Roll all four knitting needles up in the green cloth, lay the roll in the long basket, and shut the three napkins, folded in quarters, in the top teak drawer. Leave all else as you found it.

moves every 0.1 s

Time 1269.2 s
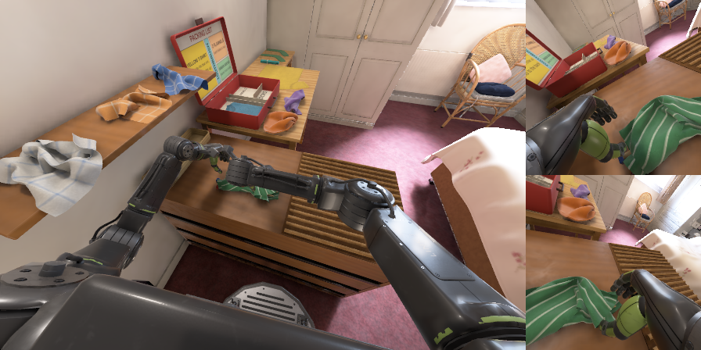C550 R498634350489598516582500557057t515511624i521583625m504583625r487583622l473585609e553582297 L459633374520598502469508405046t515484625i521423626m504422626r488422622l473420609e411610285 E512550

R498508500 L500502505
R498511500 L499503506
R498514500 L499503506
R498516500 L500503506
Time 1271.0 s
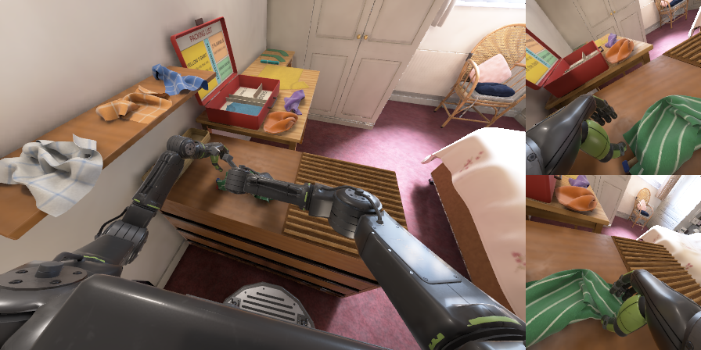C550 R496644350489598516583500556043t515520624i521576625m504578625r487577622l473579609e549585295 L458636379520598502468508405046t515483625i521423626m504423626r488422622l473420609e413610288 E512550

Rt500501500i500496500m500495500
Rt499500500i500499500m500499500
Rt500505500i500498500m500499500
Rt500503500i500496500m500495500r500497500l500496500
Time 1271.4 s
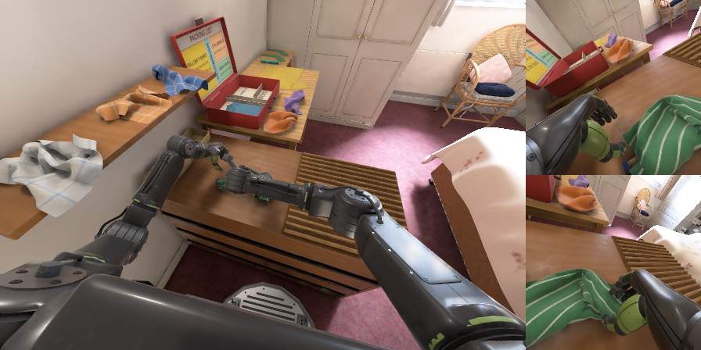C550 R496644350489598516583500556038t515522624i521574625m504575625r487573622l473576609e549585295 L458636379520598502468508405046t515483625i521423626m504423626r488422622l473420609e413610288 E512550

Rm500495500
Ri501500500m500499500r500496500l500496500
Rt500505500i500498500m500500499r500495500l500496500
Rt500509498i500496499m500499499
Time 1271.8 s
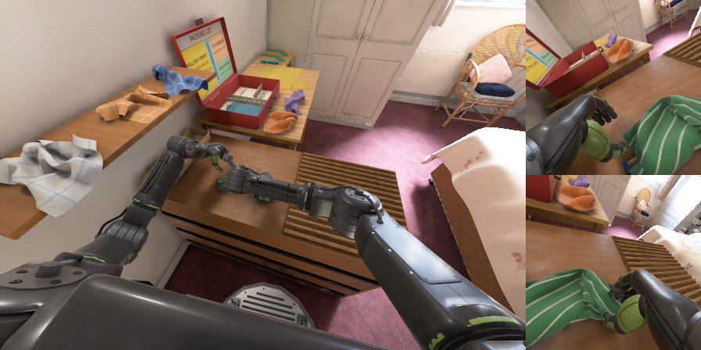C550 R496644350489598516583500556031t515525624i521570625m504572625r487568622l473571609e549585295 L458636379520598502468508405046t515483625i521423626m504423626r488422622l473420609e413610288 E512550

Rt501512498i499494499m500497500
Rt501509498i500495499m500497500r500498500l499498500
Rm500497500l499497500
Rt499500500r500497500l500497500
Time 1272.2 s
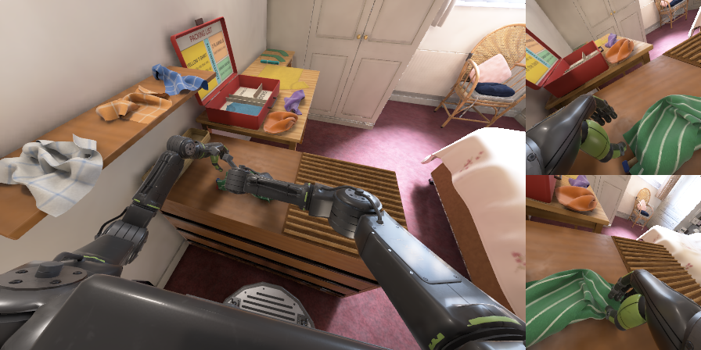C550 R496644350489598516583500556015t516536622i521564624m504569625r488565622l472568609e549585295 L458636379520598502468508405046t515483625i521423626m504423626r488422622l473420609e413610288 E512550

Rt499494502i500499501m500496500r500499500
Rm500496501
Ri500503501m500501501r500498500l500498500
Rt500504500i500499500m500501500r500497500l500497500
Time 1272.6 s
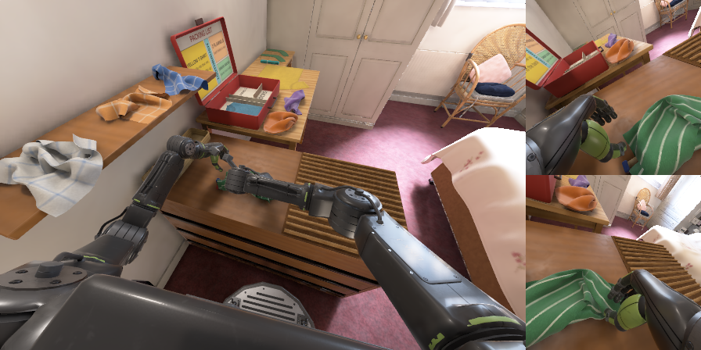C550 R496644350489598516583500556018t515531624i521564625m504565625r488563622l473565609e549585295 L458636379520598502468508405046t515483625i521423626m504423626r488422622l473420609e413610288 E512550

Rt500502500i500496500m500495500
Ri500498500m500498500r500497500l500497500
Ri500498500m500496500r500499500l499500500
Rt500502500m500500499r500497500l500497500
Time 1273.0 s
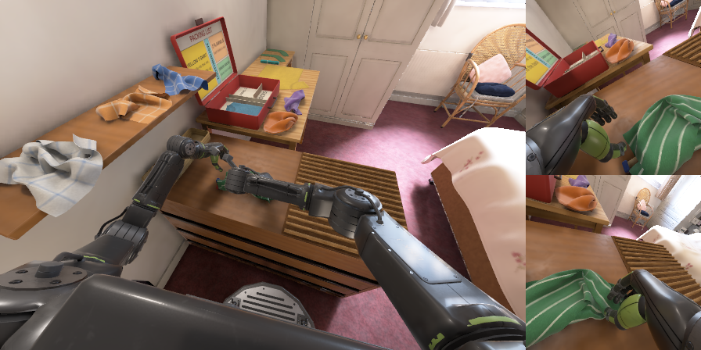C550 R496644350489598516583500556014t515534624i521562625m504563625r488560622l473562609e549585295 L458636379520598502468508405046t515483625i521423626m504423626r488422622l473420609e413610288 E512550

Rt500507498i500496499m500498499
Rt499500500i500499500m500499500r500497500l500496500
Rt500502499i500498499m500498500r500498500
Rt500497501i500500501l500499500
Rt500501500i500499500m500501500
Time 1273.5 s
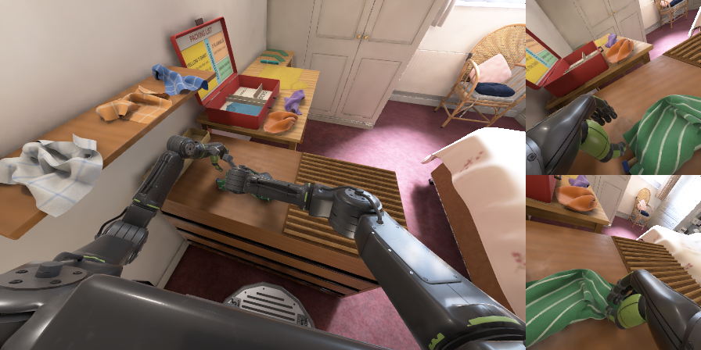C550 R496644350489598516583500556009t515536623i521559625m504560625r488556622l473558609e549585295 L458636379520598502468508405046t515483625i521423626m504423626r488422622l473420609e413610288 E512550

Rt501506499i500497499m500499500
Rt500499501i500499500m500500501r500498500l500499500
Rt500502500i500498500m500499500
Rt500498501i500502501l500499500
Rt500504499i500499499m500498499l500499500
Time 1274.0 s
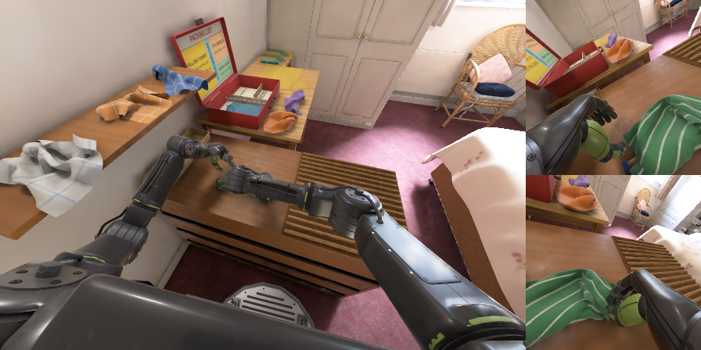C550 R496644350489598516583500556006t515538624i521558625m504560625r488554622l473557609e549585295 L458636379520598502468508405046t515483625i521423626m504423626r488422622l473420609e413610288 E512550

Rt500503500i500496500m500496500r500494500l500494500
Rt500503501i500496501
Ri500497501m500496501r500494499l500494500
Rt500503501i500495500m500496501
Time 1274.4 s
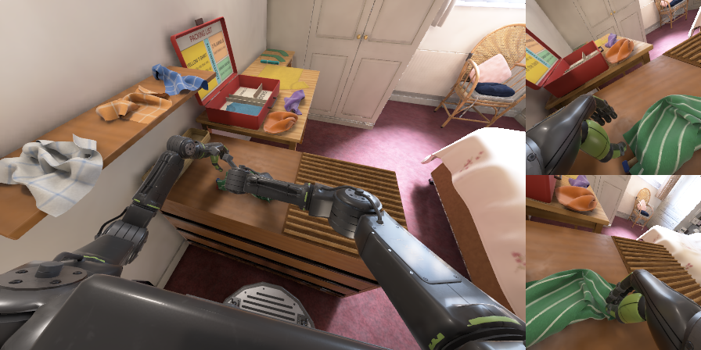C550 R496644350489598516583500556000t515541625i521554626m504555626r487548622l472550610e549585295 L458636379520598502468508405046t515483625i521423626m504423626r488422622l473420609e413610288 E512550

Rt500505500i500493499m500495500
Rt500506499i500493498m500494499
Rm500494499
Ri499496498m500499499
Rt501510497i499493498m500499499
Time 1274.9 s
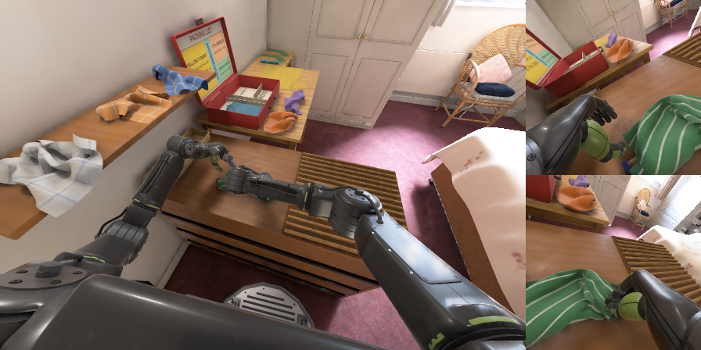C550 R496644350489598516583500556000t515542626i522551626m504549625r487547621l473549610e549585295 L458636379520598502468508405046t515483625i521423626m504423626r488422622l473420609e413610288 E512550

Rt501514495i499491497m500498498
Rt501514495
hold
R501498499
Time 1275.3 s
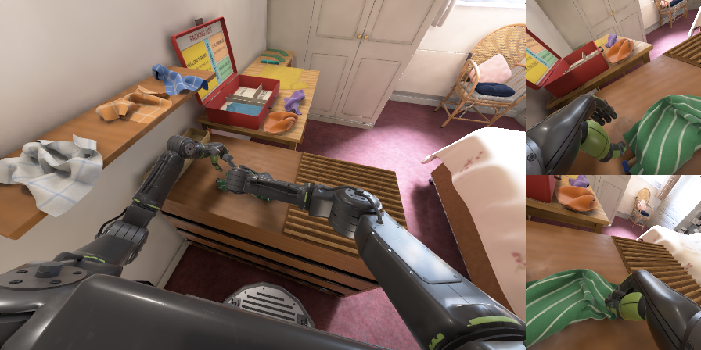C550 R496644350489598516583500556000t514544625i522551626m504550625r487547621l473549610e549585295 L458636379520598502468508405046t515483625i521423626m504423626r488422622l473420609e413610288 E512550

R501496498501499499500t502509496i498494497m500499499r500502501l500501500
R501493496502497497500t501505498i499497499m501500500l500502500
R501490494503495496500t501489500i500510500m500507500r500513500l499513500
R502488493504494495500t501491500i500509500m500509501r500507500l499513501
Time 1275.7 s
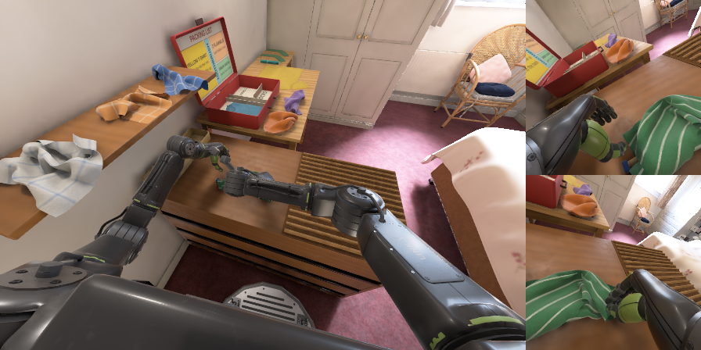C550 R497642349492598518580496559000t514541625i522552626m504552625r487552622l472554610e550585295 L458636379520598502468508405046t515483625i521423626m504423626r488422622l473420609e413610287 E512550

R502490493504494494500t501488500i500512500m500512501r500511500l500513500
R501493493504493494500t500493500m500507500r500505500l500505499
R501495492505492495500t500490500i500510500m500511500r500511500l501507499e505506498
R501498491505492495500t500497500i499504500m500504500r500503500l500503500e506513494
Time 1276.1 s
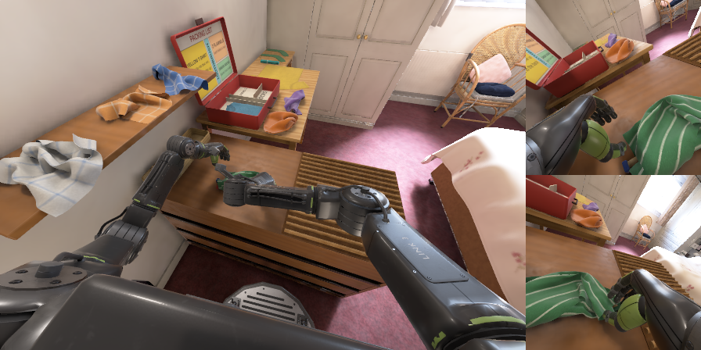C550 R497638346499597525572484568025t515527625i521567626m504567625r487565622l473568609e553584296 L458636379521598502468508405046t515483625i521423626m504423626r488422622l473420609e413610288 E512550

R501500491505492495500t500491500i499509500m500510500r500510500l500510500e506515493
R501501491506491495500t500499500i500501500m500501500r500503500l500502500e507513493
R500502490506490495500t500491500i500508500m500508500r500510500l500509500e508514493
R500502490506490495500t500499500i500500499m500500499r500502500l500501500e508513492
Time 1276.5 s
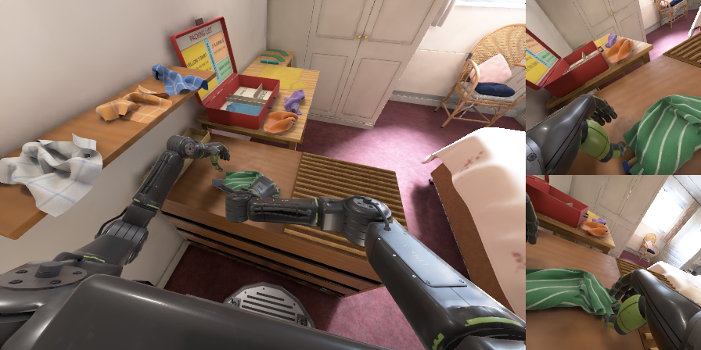C550 R497639343502594533560472575038t515521625i521573626m504573625r487573622l472576610e556590293 L458636379520598502468508405046t515483625i521423626m504423626r488422622l473420609e413610288 E512550

R501503490507490495500t500492500i500508500m500508500r500508500l500508500e508514492
R500503491507490495500t500499500i500501500m500501500r500501500l500501500e508513491
R501503493507491496500t500492500i500508500m500508501r500508500l500507500e508513491
R501503495507491496500m500505500e508512491
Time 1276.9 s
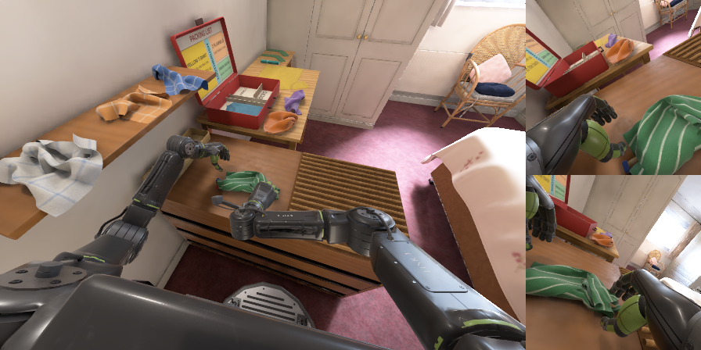C550 R497640341503591542548462579046t515517625i521577626m504577625r487578622l472580610e560596289 L458636379520598502468508405046t515483625i521423626m504423626r488422622l473420609e413610288 E512550

R502505496506492496500e508509493
R502505498507493497500t500499500i500501500r500501500
R502506500507493498500t500499500m500501500
R502509501507493497500
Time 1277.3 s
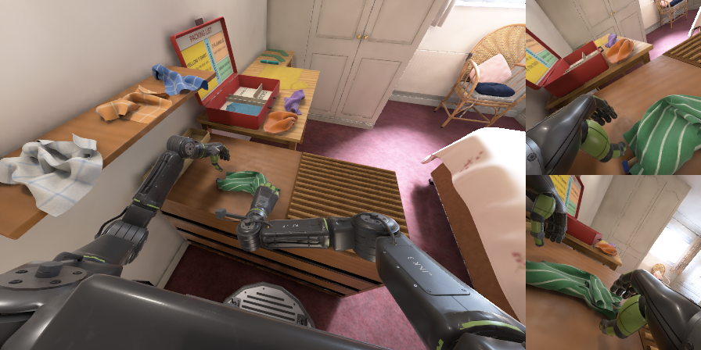C550 R498643341502586551537452580055t515512625i521582626m504582625r487582622l473584610e563599287 L458636379520598502468508405046t515483625i521423626m504423626r488422622l473420609e413610288 E512550

R503509502507494497500
R503508502506494498500i500501500
R503507502505495498500r500501500
R502506501504496499500
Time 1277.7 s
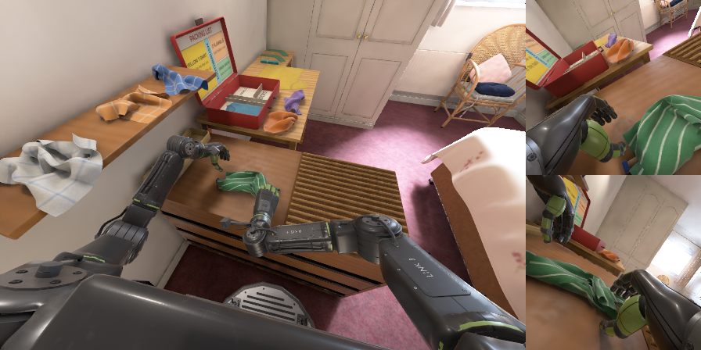C550 R499647342501580559527443577056t515511625i521582626m504582625r487583622l473584610e565599286 L458636379520598502468508405046t515483625i521423626m504423626r488422622l473420609e413610288 E512550

R501503500503497499500
hold
hold
R501500502t500501500i500499500m500499500r500498500l500499500
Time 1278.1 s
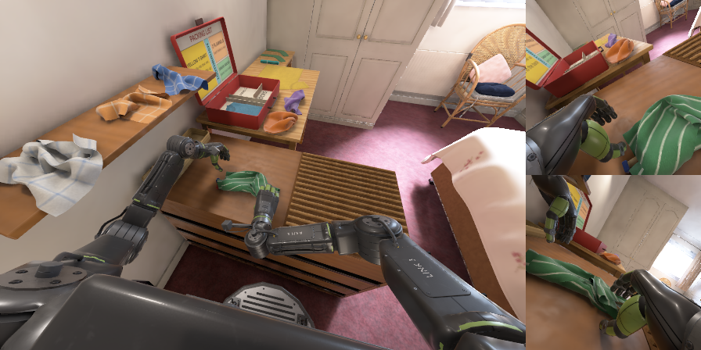C550 R499647343500579561525441577055t515512625i521582626m504582625r487583622l473584610e565600286 L458636379520598502468508405046t515483625i521423626m504423626r488422622l473420609e413610288 E512550

R501500504501501500500t501505500i500497500m500498500r500496500l500497500
R500499506t501510499i500494500m500497500
R499499507502500500500t500508499m500497500r500496500l500496499
R499498507t500509498i500494499m500495499
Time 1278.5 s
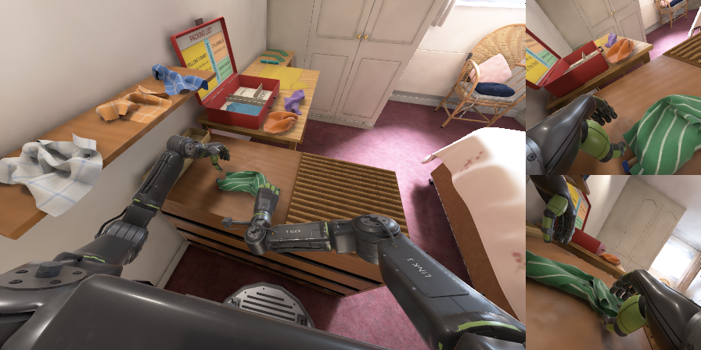C550 R499648346501578562525439576042t515521624i521577626m504579625r487578622l473579609e564600286 L458636379520598502469508405046t515483625i521423626m504423626r488422622l473420609e413610288 E512550

R499499506t499499500i500497500m500495500r500496500l500498500
R500499505501500500500t500500501m500499500l500498500
R501499503t500504500i500497500m500499500
R500499501501500500500t500498500i501500500m500499500e498497503
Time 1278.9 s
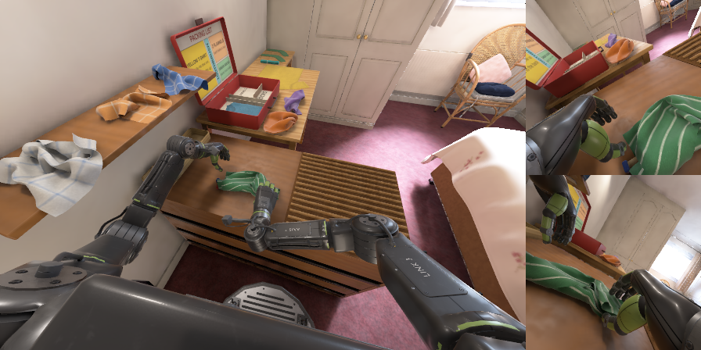C550 R498648348501578563525439575035t515524624i521573625m504575625r487575622l473577609e563599286 L458636379520598502468508405046t515483625i521423626m504423626r488422622l473420609e413610288 E512550

Ri500501500
hold
R501498499t500499500i499500500r500498500l500498500
Rt500504500i500497500m500499500
Rt500502500i500498500m500497500
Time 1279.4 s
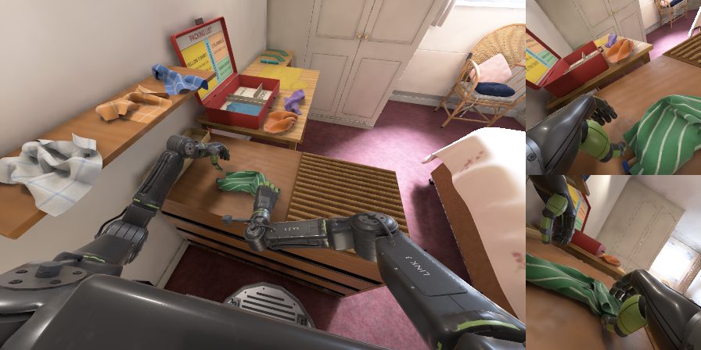C550 R498647348501577563525438575038t515521624i521573625m504574625r487573622l473575609e563598287 L458636379520598502468508405046t515483625i521423626m504423626r488422622l473420609e413610288 E512550

Rt500503500i500498500m500499500
Ri500497500m500496500r500497500l499497500
Rt500502500i500498500m500499500
Ri500498500m500497500l500498500
Rt500503500i500498500m500499500
R500498498i500497500m500496500r500497500l500497500
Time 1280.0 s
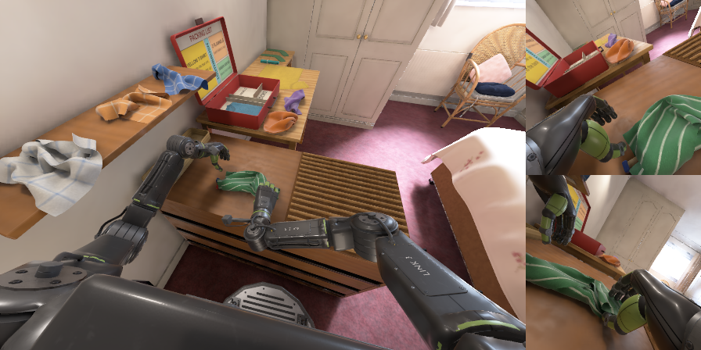C550 R498647348501577563525438575029t515525624i521568625m504569625r487570622l473572609e563598287 L458636379520598502469508405046t515483625i521423626m504423626r488422622l473420609e413610288 E512550

Rm500499500
Rm500498500
Rt500503500i500498500r500494500l500494500
Ri500497500m500496500r500497500l500497500
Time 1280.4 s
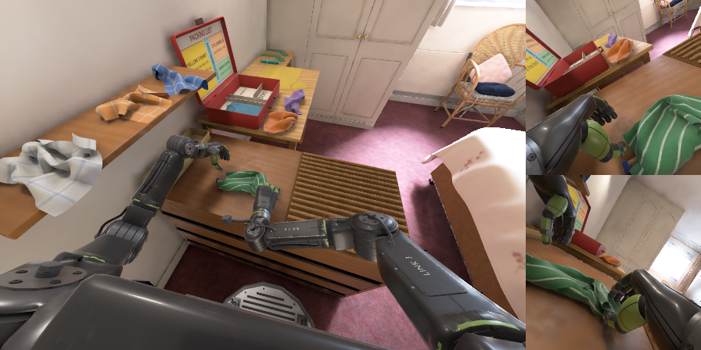C550 R498647348501577563525438575024t515528624i521566625m504567625r487565622l472567609e563598287 L458636379520598502468508405046t515483625i521423626m504423626r488422622l473420609e413610288 E512550

Rm500499500r500495499l500495500
Ri500499500m500498500r500501500l500501500
Rt500503500i500498500r500496500l500496500
Ri500498500m500497500r500499500l500499500
Rm500499500r500496500l500496500
Rt500507499i500495499m500498500r500497500l500497500
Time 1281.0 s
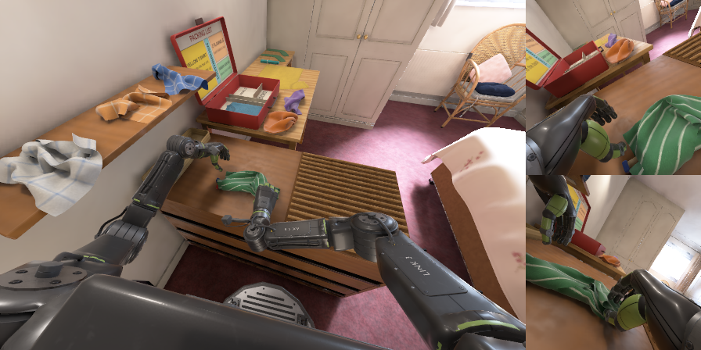C550 R498647348501577563525438575016t516532624i521562625m504563625r487561622l472563609e563598287 L458636379520598502468508405046t515483625i521423626m504423626r488422622l473420609e413610288 E512550

Rt501510497i500493498m500497499r500496500l500496500
R500499498t501509497
Rt500506498m500497499r500498500l500498500
R500499498
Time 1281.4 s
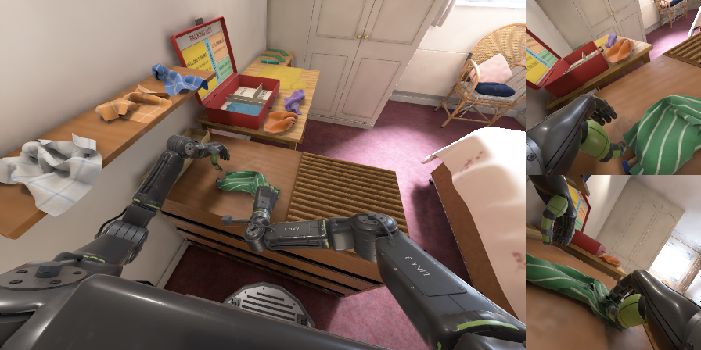C550 R498647347501577563525438575002t516541621i521556624m504560624r487557622l472559609e563599287 L458636379520598502468508405046t515483625i521423626m504423626r488422622l473420609e413610288 E512550

R500499498i500499500
R500499497i500498500m500499500r500499500l500499500
Rt500502500
Ri500497499m500499500r500499500l500499500
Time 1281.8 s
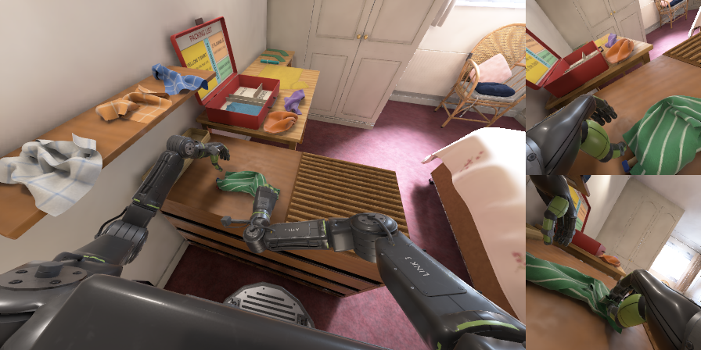C550 R498647347501577563525438575001t516542622i521556624m504559624r487556622l473558609e563599287 L458636379520598502468508405046t515483625i521423626m504423626r488422622l473420609e413610288 E512550

R501499498m500499500r500499500l500499500
Rt500503499i500497499m500498500r500498500l500498500
hold
hold
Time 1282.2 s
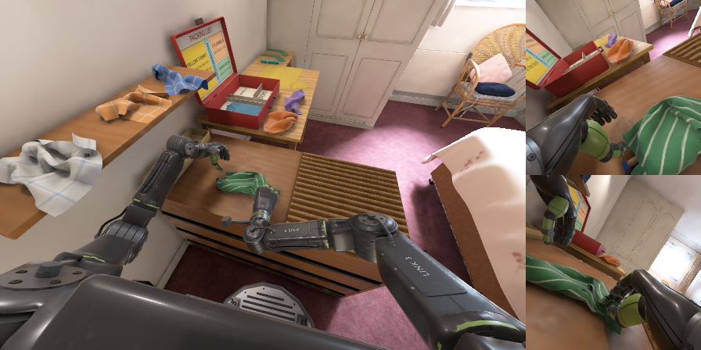C550 R498647347501577563525438575000t516542622i521556624m504557624r487554622l473556609e563599287 L458636379520598502468508405046t515483625i521423626m504423626r488422622l473420609e413610288 E512550

R500498499i500496499
hold
Rt500504499
Rm500499500r500499500
Ri499496499l500499500
hold
Rt501506498i499494499m500499500
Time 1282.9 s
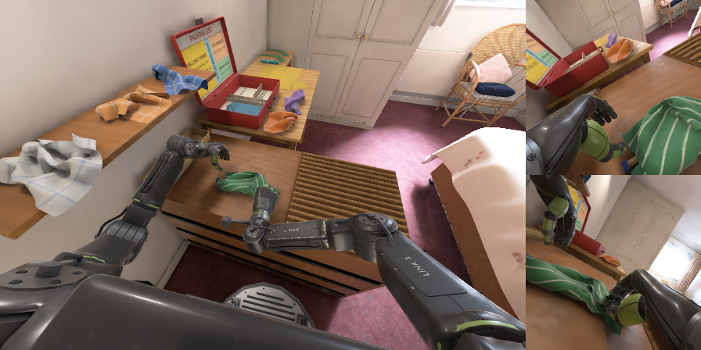C550 R498647347501577563525438575000t515542622i521555625m504556624r487553622l473555609e563599287 L458636379520598502468508405046t515483625i521423626m504423626r488422622l473420609e413610288 E512550

R502496499499499500500t501510496i500493497m500498499r500499500l500499500
R503492500497499501500i500492497m500497499
R504490502496499501500t501511496l500499500
R505489502496499501500
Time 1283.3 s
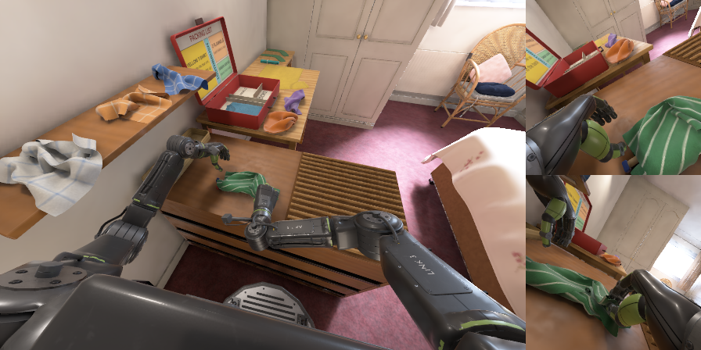C550 R499645347499580560524442577000t515543622i521555625m504555624r487552622l473554609e566597288 L458636379520598502468508405046t515483625i521423626m504423626r488422622l473420609e413610288 E512550

R505488501496498502500
R505488502495498502500r500499500
R506488503495498501500
R507489502495498501500
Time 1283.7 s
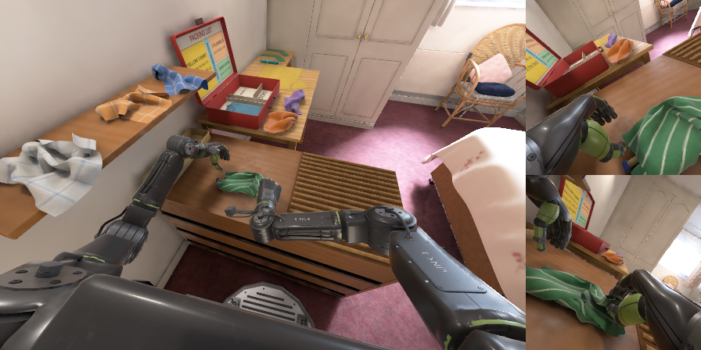C550 R500641348496583555524447581000t515543622i521555625m504555624r487551622l473553609e570594289 L458636379521598502468508405046t515483625i521423626m504423626r488422622l473420609e413610288 E512550

R510490503495497502500e515487504
R512491504495496502500
R515491505495496501500
R518491506494496501500
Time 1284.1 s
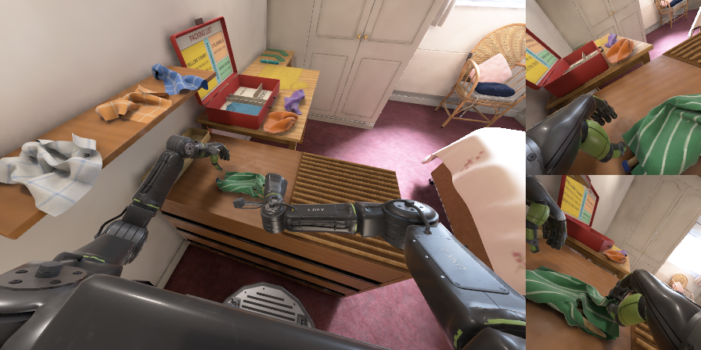C550 R505637350492588547520455587000t515543622i521555625m504555624r487551622l473553609e578588290 L458636379521598502468508405046t515483625i521423626m504423626r488422622l473420609e413610288 E512550

R520491507494495501500
R519492507494495501500
R518494508495496502500
R516495509495497502500e515486499
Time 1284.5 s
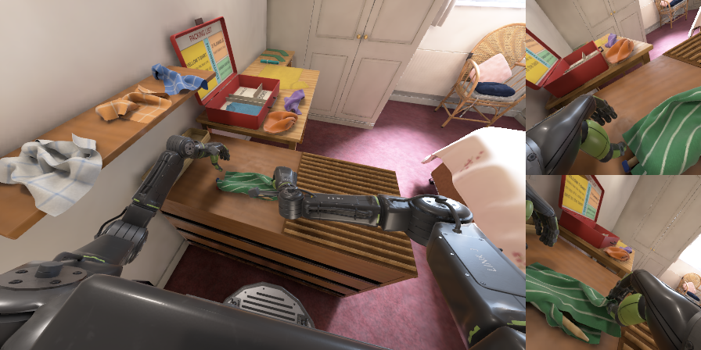C550 R512634353488591540515462591000t515543622i521555625m504555624r487551622l473553609e588583288 L458636379520598502468508405046t515483625i521423626m504423626r488422622l473420609e413610288 E512550

R515497510495498501500i499491497
R513499510495498501500
R513501511494498501500l500499500
R513501513494499501500m500498499
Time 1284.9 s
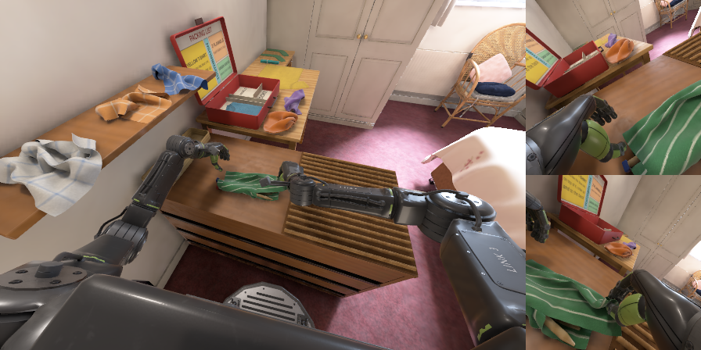C550 R518634358484594530512471595000t515543622i521555625m504555624r487551622l473553609e592578288 L458636379520598502469508405046t515483625i521423626m504423626r488422622l473420609e413610288 E512550

R512502513495499500500
R510502511496499500500
R508501508497499501500
R507501506498500501500
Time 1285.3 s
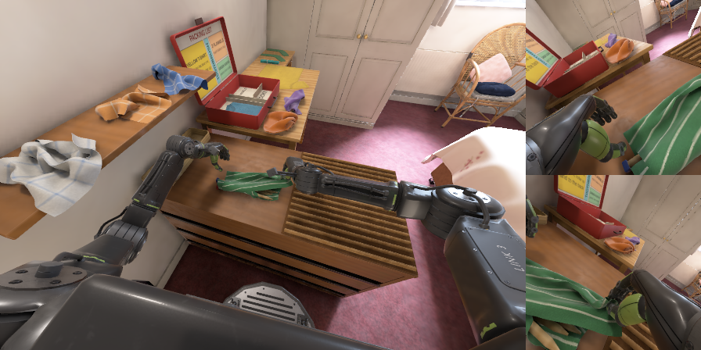C550 R523636362483596524511478597000t515543622i521555625m504555624r487551622l473553609e593576288 L458636379520598502469508405046t515483625i521423626m504423626r488422622l473420609e412610288 E512550

R504500503499500500500
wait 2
R501499499
hold
Lt500503500i500497500m500498500r500498500l500498500
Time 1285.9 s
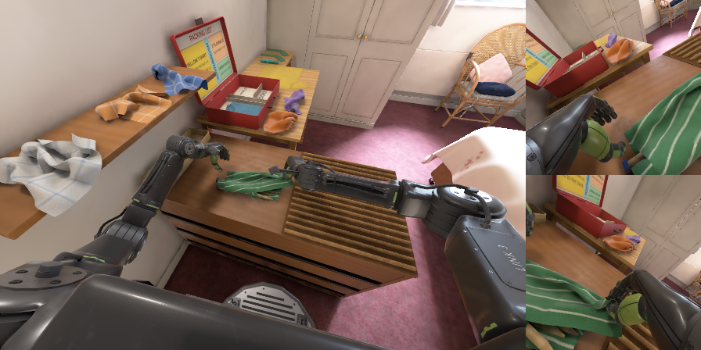C550 R523636364483596523511479597000t515543622i521555625m504555624r487551622l473553609e593575289 L458636379520598502469508405046t515483625i521423626m504423626r488422622l473420609e412610288 E512550

L503499495
L506499489t500503500i500497500m500497500r500497500l500497500
L508499484t500504500i500497500m500496500r500496500l500496500
L509500481499500500500t500503500
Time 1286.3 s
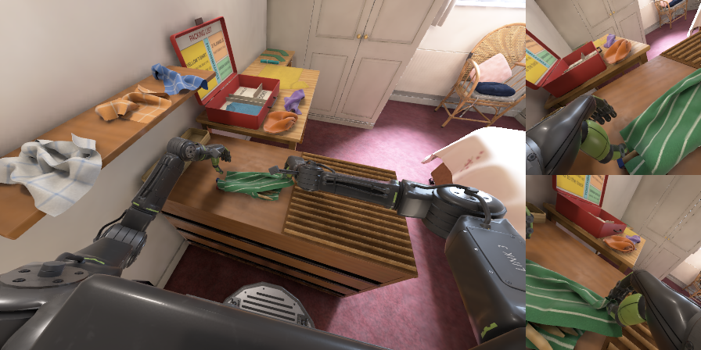C550 R523636363483596523511479597000t515543622i521555625m504555624r487551622l473553609e593575289 L460636375520598502469508405053t515487625i521419626m504419626r488419622l473416609e412611285 E512550

L510500480t500505500i500495500m500495500r500495500
L511500479499500501500t500503500i500497500m500497500r500497500l500498500
L511501480499500501500t500505500i500494500m500495500r500495500l500495500
L510501481498500500500i500497500r500497500l500498500
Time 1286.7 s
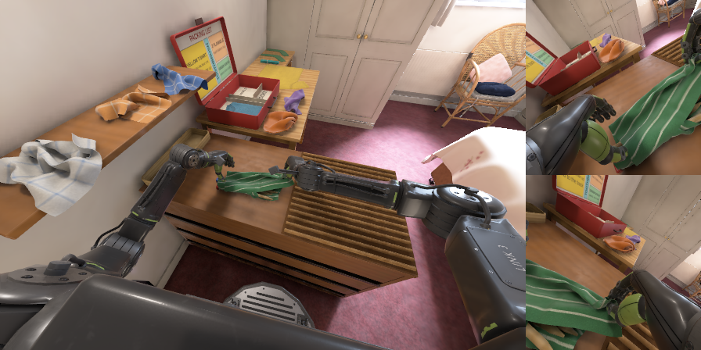C550 R524636364483596523511479597000t515543622i521555625m504555624r487551622l473553609e593575289 L464637366520598500469507405062t515492625i521414626m504414626r488414622l473412609e411614280 E512550

L508501485t500506500i500494500m500494500r500494500l500495499
L506501489i500496500r500496500
L503505492l500497499
L501509495l500499500
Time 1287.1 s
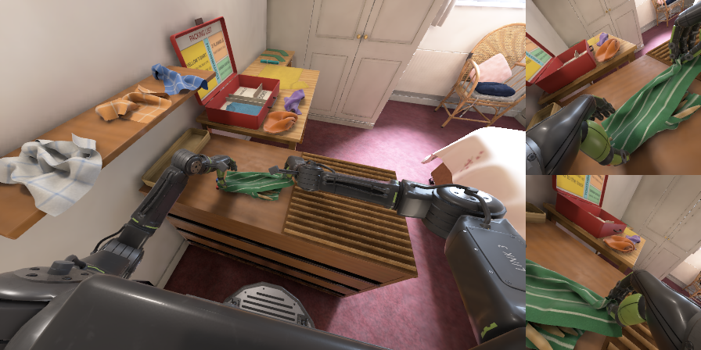C550 R523636364483596523511479597000t515543622i521555625m504555624r487551622l473553609e593575289 L466638362520598499469505405073t515497625i521409626m504409626r488409622l473407608e411615277 E512550

L501513497
L501517498
L501516498
L500513498
